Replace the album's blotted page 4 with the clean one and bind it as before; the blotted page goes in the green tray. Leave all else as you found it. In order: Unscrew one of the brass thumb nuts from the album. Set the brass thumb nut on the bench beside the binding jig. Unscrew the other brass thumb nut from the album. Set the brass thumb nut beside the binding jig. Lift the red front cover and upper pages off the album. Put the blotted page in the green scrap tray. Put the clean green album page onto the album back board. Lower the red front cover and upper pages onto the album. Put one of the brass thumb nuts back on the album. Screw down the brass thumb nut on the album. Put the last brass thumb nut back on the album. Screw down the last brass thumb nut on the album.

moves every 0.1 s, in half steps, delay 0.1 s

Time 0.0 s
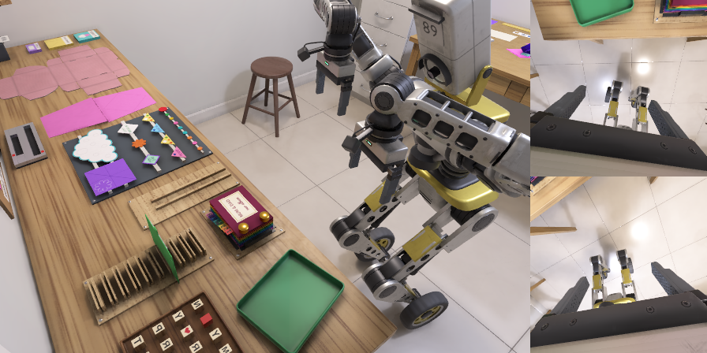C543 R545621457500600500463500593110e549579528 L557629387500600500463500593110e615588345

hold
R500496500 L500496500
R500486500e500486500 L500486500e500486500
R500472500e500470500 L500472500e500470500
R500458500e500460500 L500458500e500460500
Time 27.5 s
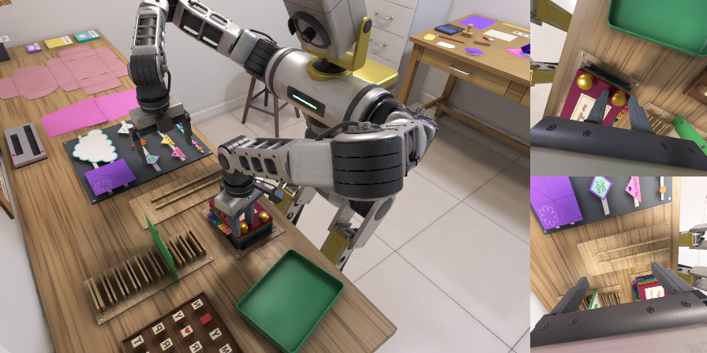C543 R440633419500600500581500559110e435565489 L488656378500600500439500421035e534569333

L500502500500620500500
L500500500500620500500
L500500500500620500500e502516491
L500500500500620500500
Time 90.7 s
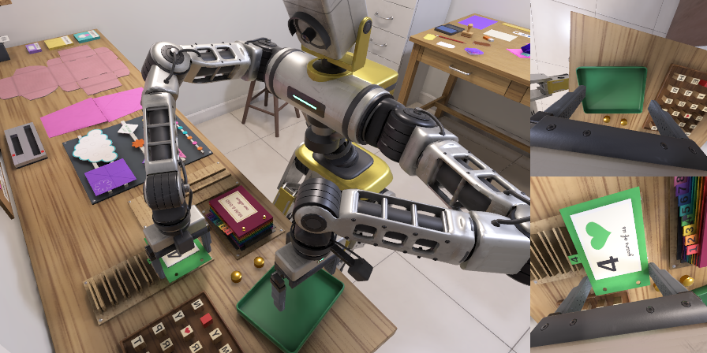C543 R457659357500600500581500559099e448580424 L520641331500600500420500441110e590591318

R502522501
R500516500
R498510499
R500506500501500498511
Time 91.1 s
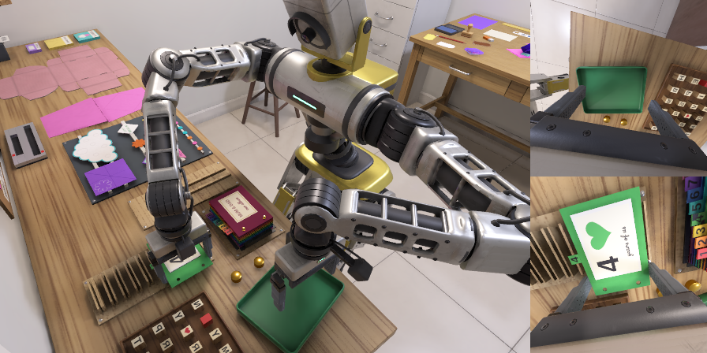C543 R457665357501600500581499559099e448582423 L520641331500600500420500441110e590591318

hold
hold
hold
R500498500
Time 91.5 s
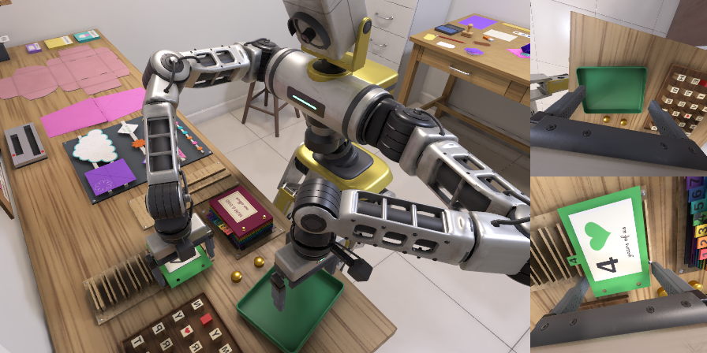C543 R457666357502600500581499559110e448583423 L520641331500600500420500441110e590591318

hold
hold
R500486500
R500470500
R500452500
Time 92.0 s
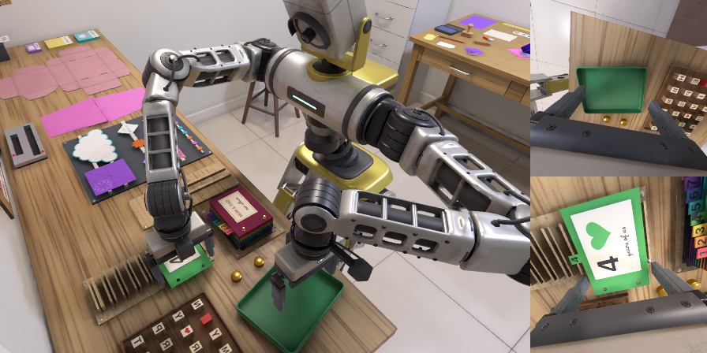C543 R457663357502600500581499559110e448583423 L520641331500600500420500441110e590591318

R503440502
R511442508
R522456514
R536474525
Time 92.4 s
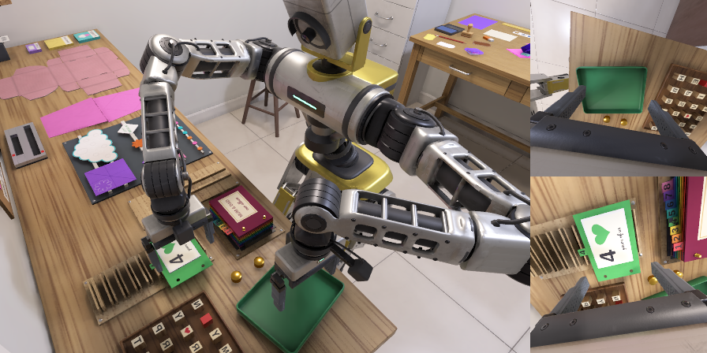C543 R459652358502600500581499559110e448576426 L520641331500600500420500441110e590591318

R550486536
R566494548499500502500e507458518
R578498557
R582500560502500501500
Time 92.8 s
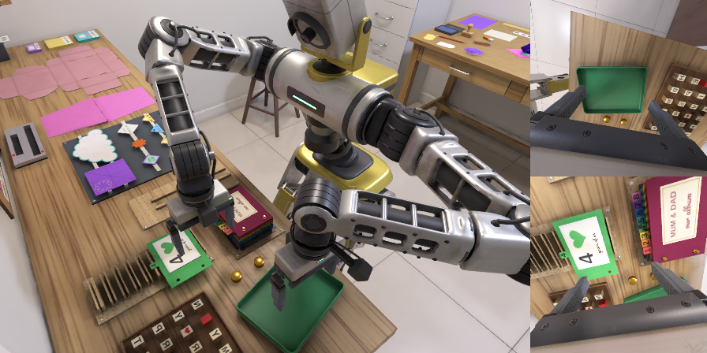C543 R471649367501600499581500559110e448568430 L520641331500600500420500441110e590591318

R579498558
R574498554
R566500548
R549506535
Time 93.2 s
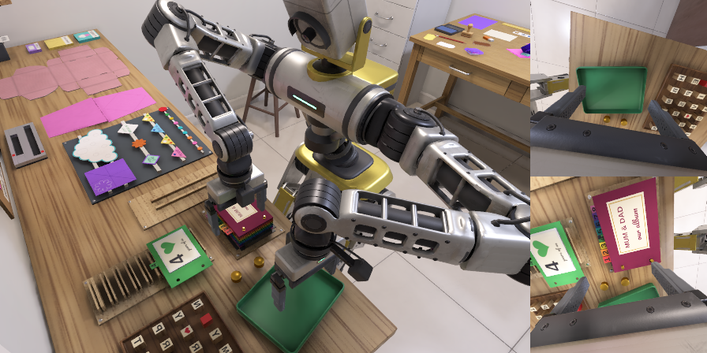C543 R486649378500600500581500559110e452561432 L520641331500600500420500441110e590591318

R531512521
R516520512e513498490
R506522505500498500500e508502489
R502516501
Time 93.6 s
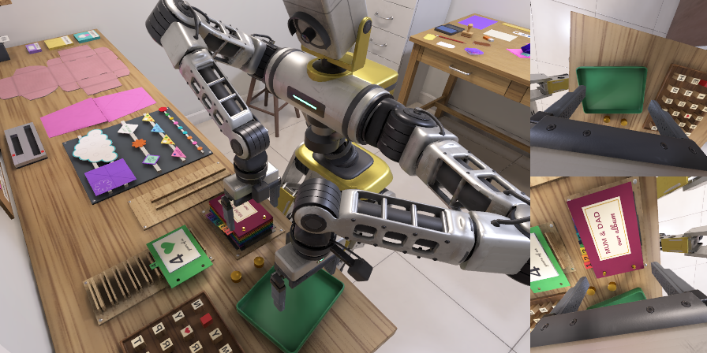C543 R494651383500600500581500559110e455559431 L520641331500600500420500441110e590591318

R498506499500500500500
hold
hold
hold
R498510499
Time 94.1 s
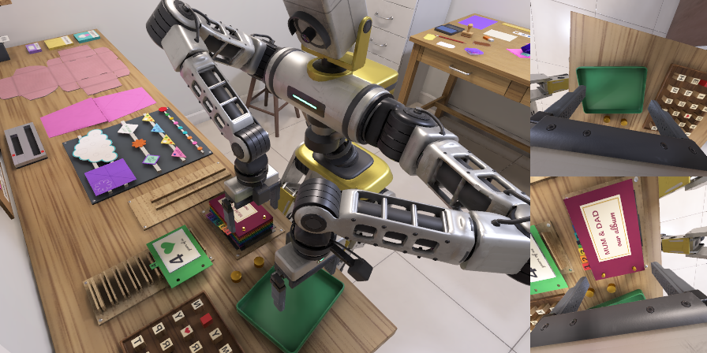C543 R494653383500600500581500559110e455559430 L520641331500600500420500441110e590591318

R498524496
R500534497
R501538498
R500534500
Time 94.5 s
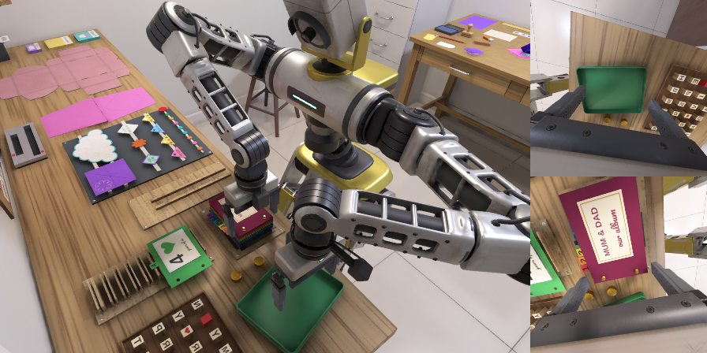C543 R494658383500600500581500559110e455562428 L520641331500600500420500441110e590591318

R500524500
R500512500
hold
hold
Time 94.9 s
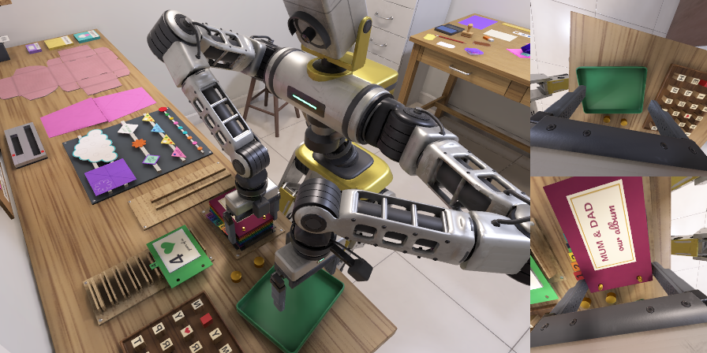C543 R494663383500600500581500559110e455564425 L520641331500600500420500441110e590591318

hold
hold
R500500500500498500470
hold
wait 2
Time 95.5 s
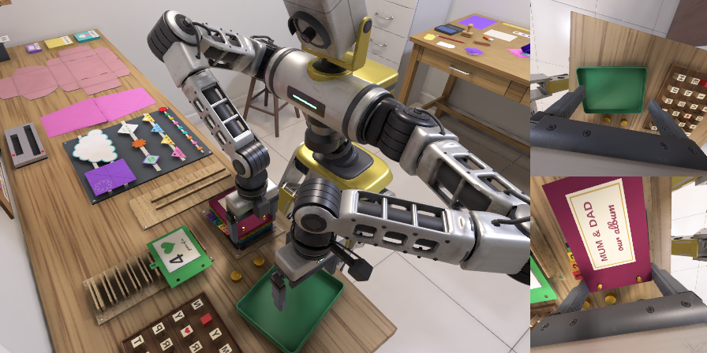C543 R494663383500600500580500560100e455565425 L520641331500600500420500441110e590591318

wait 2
R500496500
R500486500
R500476500
R500470500
R499468502
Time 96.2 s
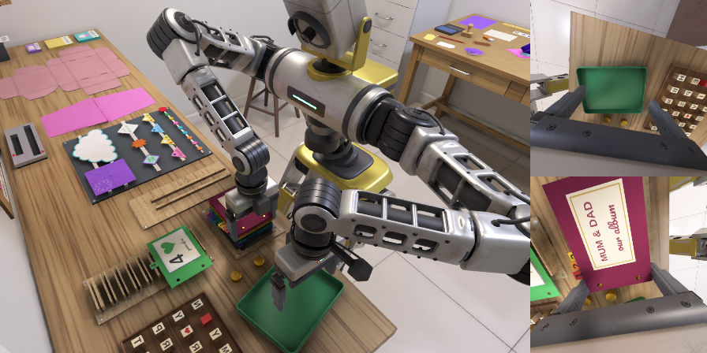C543 R494661383500600500580500560100e455563426 L520641331500600500420500441110e590591318

R500464500
R499464502
R495468504
R484476511
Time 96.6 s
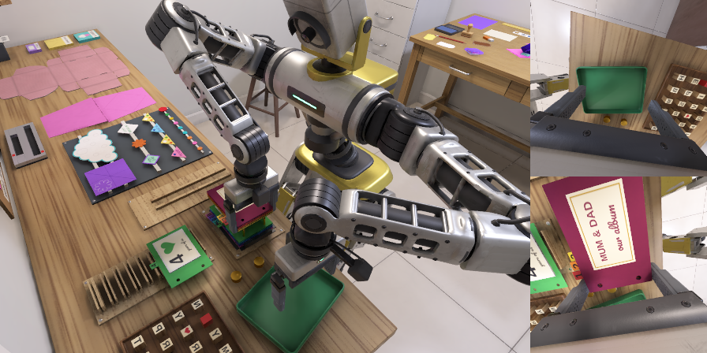C543 R494653383500600500580500560100e454560430 L520641331500600500420500441110e590591318

R471484521
R453492535e474488543
R438500548
R428502555502502501500 L497500508
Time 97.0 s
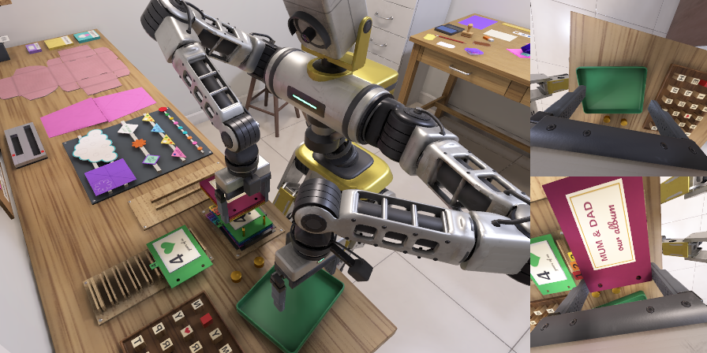C543 R489649386500600500580500560100e450557437 L520641331500600500420500441110e590591318

R424502557 L490504520
R422502559 L478506541e469488494
R421504561 L465510566e447484490
R421502561e464520590 L456512584e424484490
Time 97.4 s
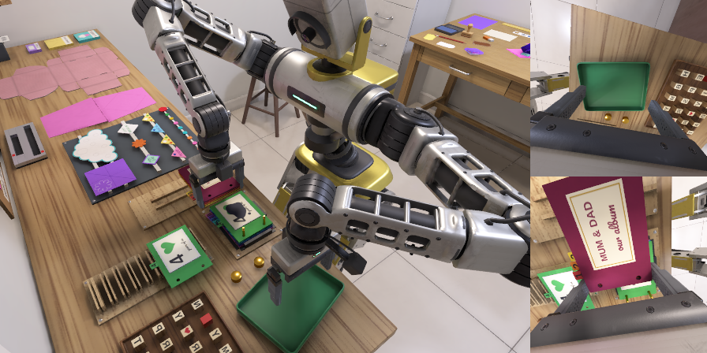C543 R474650398500600500581500559100e441558453 L518641334500600500420500440110e587590317

R422502559e456546597 L451514594e409486494
R428506555e460556595 L452514596e400486499
R432510549e473554585 L452514596e394488507
R446516542e483548565 L452516596e392492516
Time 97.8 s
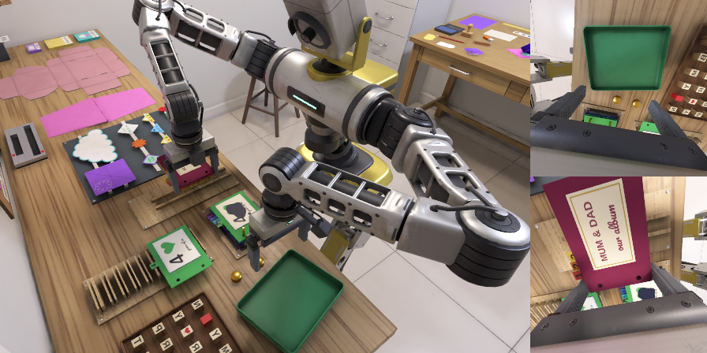C543 R455651412500600500581500559100e432566474 L507644355500600500420500441110e568586316

R459526531e489542544 L452516596e389494523
R471538521e489540524 L454514590e395496533
R483548512e488540509 L457514583e406498537
R494546505 L465518566
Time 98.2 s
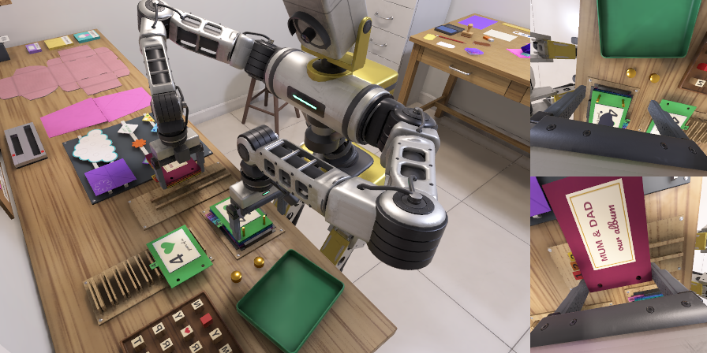C543 R446655419500600500581500559100e429576485 L498647373500600500420500441110e544585322

R497536500 L476528545
R500522500e494520501 L489534524
Re496514505 L496536509
L499526502
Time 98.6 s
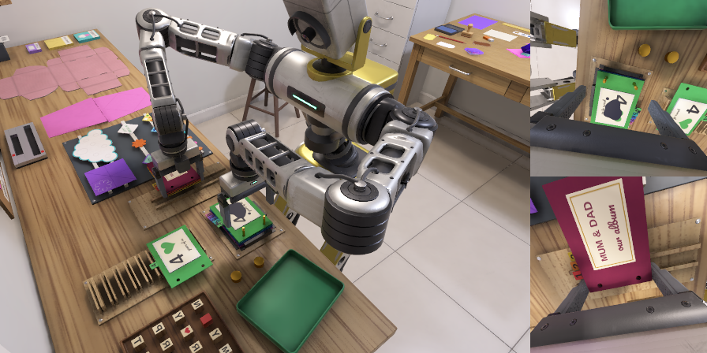C543 R444664420500600500581500559100e428582484 L492652386501600500420500440110e532587328

L500512500
hold
L500500500
hold
hold
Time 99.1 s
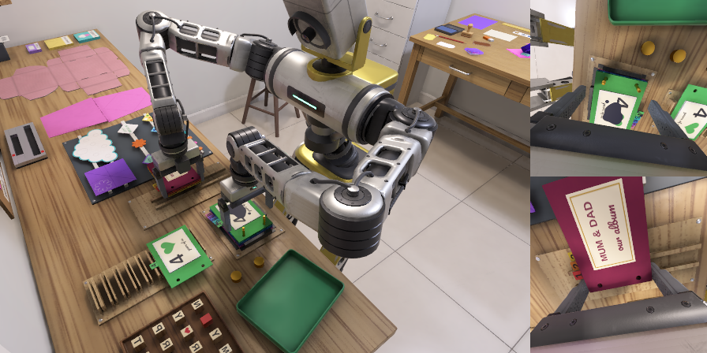C543 R445665420500600500581500559100e427583485 L491657387500600500420500441110e531589328

L500510500
L498518499
L498524499500498500500
L500526500
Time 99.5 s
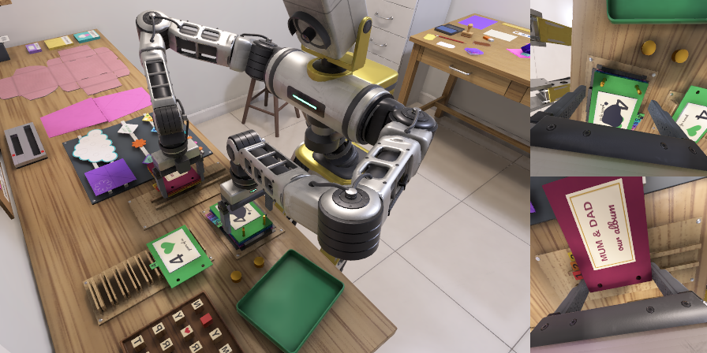C543 R445665420500600500581500559100e427583485 L491659387500600500420500441110e531590328

L500524500
L500520500
hold
L502504501
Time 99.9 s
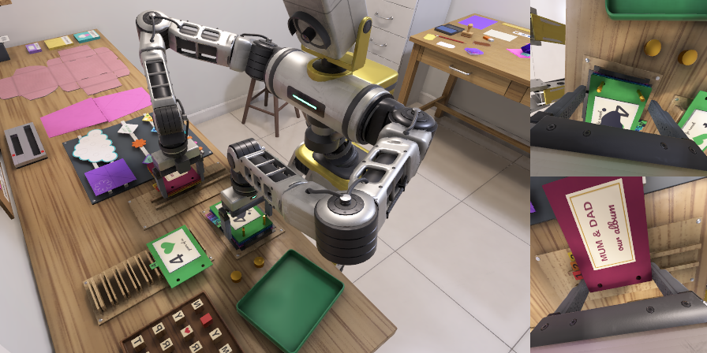C543 R445665420500600500581500559100e427583485 L491664386500600500420500440110e530593328

R500500500
L500500500500500500470
hold
hold
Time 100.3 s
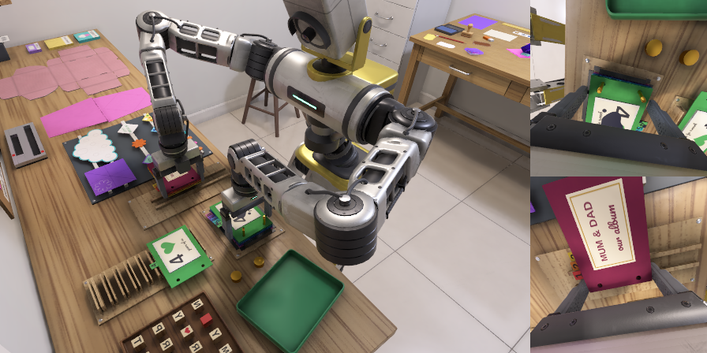C543 R445665420500600500581500559100e427583485 L491664387500600500420500440099e530593328

hold
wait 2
L500488500
L500476500
L500468500
